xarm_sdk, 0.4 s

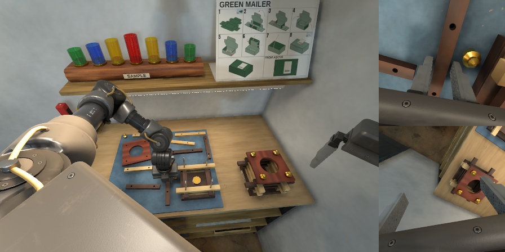R 404 -157 468, 0 0 -100, 19 98 0, 110. L 351 313 29, 0 0 -100, 60 -80 0, 28. Base. Head 32 46. Camera 119 42 764, 59 37 -72, 53 -85 0
right.set_servo_cartesian([403.8, -156.8, 468.0, 179.9, 0.0, 168.8])
right.set_gripper_position(850)
left.set_servo_cartesian([350.6, 312.6, 28.9, -180.0, 0.3, 37.2])
left.set_gripper_position(215)
base.move(0.0, 0.0, 0.0)
head.move(31.8, 45.8)

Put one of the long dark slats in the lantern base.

right.set_servo_cartesian([403.8, -156.5, 468.0, 179.9, 0.0, 168.8])
left.set_servo_cartesian([350.7, 312.6, 23.7, -180.0, 0.3, 36.9])
